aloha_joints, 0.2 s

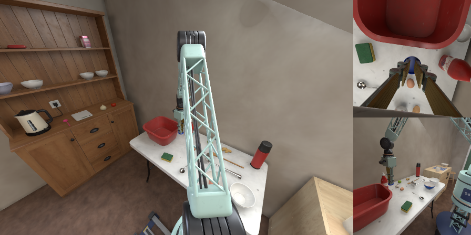R joints 49 47 100 0 33 -49, 560 -607 919, 1 -1 -100, 0 -100 1, 22. Torso joints 181. Base. Camera 35 139 1633, 52 -67 -53, -79 -61 0
[0.852, 0.812, 1.741, -0.005, 0.575, -0.851, 0.13, 0.181, 0.000, 0.000, 0.000]

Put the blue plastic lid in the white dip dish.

[0.863, 0.829, 1.621, -0.033, 0.670, -0.841, 0.12, 0.181, 0.000, 0.000, 0.000]
